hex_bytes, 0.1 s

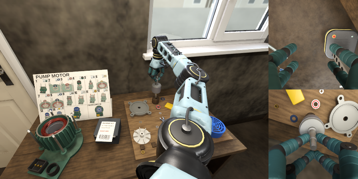R 136 371 665, 0 100 0, -85 0 -52, 7, tips 18 -12 129, 19 11 130, -19 6 130, -19 -3 130. L -412 335 -323, 0 100 0, 47 0 88, 56, tips 19 36 131, 19 -36 131, -19 -37 131, -19 36 131. Base. Head -62 34. Camera 577, 0 57 82, 100 0 0

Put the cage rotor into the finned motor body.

8098C37B6800800800FFF8008008008008008008008008008008008008008008008008008007F4800800800800800800800800800800800800800800800800800
